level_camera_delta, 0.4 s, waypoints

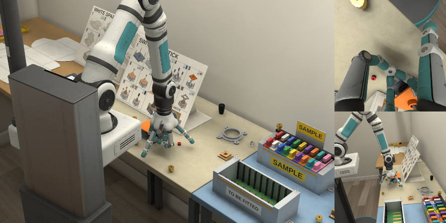R -9 1206 1739, 0 100 0, -43 1 90, 21, tips 0 -19 132, 102 -33 139, 11 15 132, -11 15 132, -104 -34 137. Base. Camera 2034, 0 52 86, 100 0 0

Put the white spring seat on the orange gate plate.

R473422548500501500485t500502499i501500499m498498499r502498499l506502504 B500500500
